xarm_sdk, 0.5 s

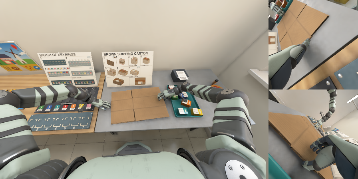R 482 -258 23, -2 37 -93, -5 93 37, 41, tips 12 11 105, 18 64 106, 3 64 105, -10 65 102. L 443 253 13, -4 24 -97, -12 96 24, 23, tips 46 -87 62, 22 -119 84, 3 -126 88, -15 -121 82. Base. Head -4 54. Camera 126 -5 668, 59 -4 -81, -7 -100 0
right.set_servo_cartesian([482.2, -258.4, 23.3, 158.0, 0.1, -176.8])
right.set_gripper_position(429)
right.move_thumb(12.0, 10.5, 104.6)
right.move_index(17.6, 63.6, 105.5)
right.move_middle(3.4, 63.9, 105.3)
right.move_ring(-10.4, 64.6, 102.3)
left.set_servo_cartesian([443.2, 252.9, 12.7, 166.2, -0.5, -172.9])
left.set_gripper_position(240)
left.move_thumb(46.1, -87.2, 62.4)
left.move_index(22.2, -118.8, 83.8)
left.move_middle(3.1, -126.4, 87.7)
left.move_ring(-14.8, -121.2, 82.0)
base.move(0.0, 0.0, 0.0)
head.move(-4.0, 53.5)

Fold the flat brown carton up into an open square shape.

right.set_servo_cartesian([480.1, -250.2, 23.2, 157.4, -0.1, -176.8])
right.set_gripper_position(286)
right.move_thumb(13.4, 18.3, 104.6)
right.move_index(17.6, 63.8, 105.5)
right.move_ring(-10.5, 64.4, 102.3)
left.set_servo_cartesian([443.2, 252.5, 11.5, 165.5, -0.7, -172.9])
left.set_gripper_position(252)
left.move_thumb(46.2, -87.2, 62.4)
left.move_index(22.3, -120.3, 80.3)
left.move_middle(3.2, -128.5, 86.0)
left.move_ring(-15.2, -120.9, 82.3)
base.move(0.0, 0.1, 0.0)
